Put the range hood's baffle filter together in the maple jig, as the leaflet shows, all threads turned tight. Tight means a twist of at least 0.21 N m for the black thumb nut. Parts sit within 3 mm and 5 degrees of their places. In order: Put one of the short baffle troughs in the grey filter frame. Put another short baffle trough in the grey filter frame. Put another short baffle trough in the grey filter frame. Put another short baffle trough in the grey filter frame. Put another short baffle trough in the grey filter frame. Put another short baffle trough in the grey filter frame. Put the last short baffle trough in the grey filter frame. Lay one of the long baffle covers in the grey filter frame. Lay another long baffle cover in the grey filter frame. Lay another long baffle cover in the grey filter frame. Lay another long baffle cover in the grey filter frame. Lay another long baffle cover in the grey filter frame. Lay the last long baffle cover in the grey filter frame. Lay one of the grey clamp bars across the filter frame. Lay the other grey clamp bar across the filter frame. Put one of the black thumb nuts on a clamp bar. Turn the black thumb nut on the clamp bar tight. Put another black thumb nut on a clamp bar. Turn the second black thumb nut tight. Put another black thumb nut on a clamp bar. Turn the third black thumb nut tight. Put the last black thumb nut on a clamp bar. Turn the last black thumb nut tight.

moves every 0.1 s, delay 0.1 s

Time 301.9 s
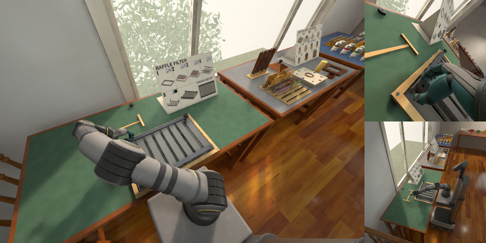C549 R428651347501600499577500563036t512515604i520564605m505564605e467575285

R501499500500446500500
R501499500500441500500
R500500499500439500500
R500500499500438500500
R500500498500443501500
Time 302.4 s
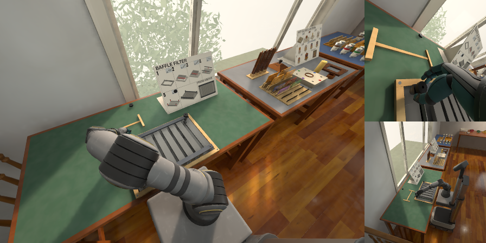C549 R428651348501600500510500599036t512515604i520564605m505564605e481560281

R500499499500451501500t500501500m500499500
R500499499500462501500t500505500i500496500m500495500
R500499500500473501500m500495500
R501499501500484500500t500505500i500496500m500495500
Rt500504500i500496500m500495500
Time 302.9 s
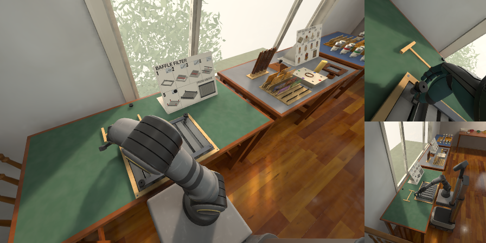C549 R427651347500600500454500589028t512519604i520560605m505560605e489555286

Rt500504500i500496500m500495500
R500500500t500504500i500496500m500500499
Rt500499500i500496500m500501499
Ri500496500
Rt501505499i500499500m500496500
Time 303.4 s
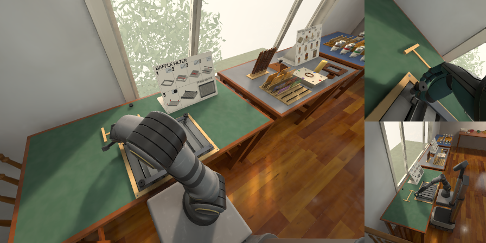C549 R427651347501600500450500587023t512521605i520556605m506559605e490555286

Rt502516496i499495498m500491498
Rt502521493i499492497m499489496
R501500501500508500500t502524491i498490496m499487495
R501500501500519500500t503525490i498489496m499486494
R501499502500530500500t504528488i498488496m499485493
R501499502500535500500t505531486i498487495m499483492
